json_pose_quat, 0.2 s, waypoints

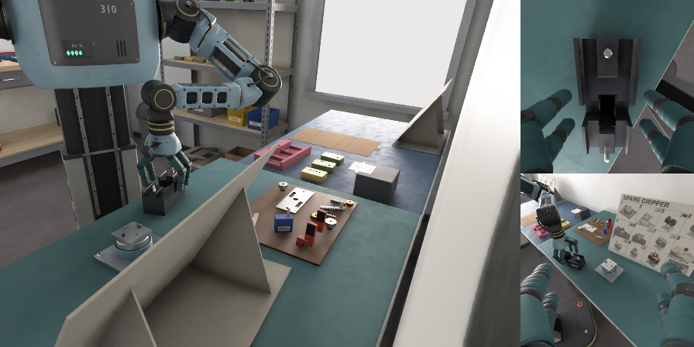R 325 -302 352, 30 83 -48, 93 -37 -6, 112, tips 19 -66 131, 19 66 131, -19 66 131, -19 -66 131. L 245 94 57, -1 0 -100, -71 -70 0, 76, tips 19 46 131, 19 -46 131, -19 -46 131, -19 46 131. Base. Camera 1032 -160 460, -74 52 -42, 56 83 4
{"right": {"position": [0.325, -0.302, 0.352], "rotation": [0.308, -0.720, -0.470, -0.408], "gripper": 0.112, "thumb": [0.019, -0.066, 0.131], "index": [0.019, 0.066, 0.131], "middle": [-0.019, 0.066, 0.131], "ring": [-0.019, -0.066, 0.131]}, "left": {"position": [0.245, 0.094, 0.057], "rotation": [0.001, 0.923, -0.384, -0.002], "gripper": 0.076, "thumb": [0.019, 0.046, 0.131], "index": [0.019, -0.046, 0.131], "middle": [-0.019, -0.046, 0.131], "ring": [-0.019, 0.046, 0.131]}, "base": [0.000, 0.000, 0.000]}

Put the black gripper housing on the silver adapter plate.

{"right": {"position": [0.325, -0.302, 0.351], "rotation": [0.308, -0.720, -0.469, -0.408]}, "left": {"position": [0.244, 0.094, 0.050], "rotation": [0.002, 0.923, -0.384, -0.001], "index": [0.019, -0.047, 0.131]}}
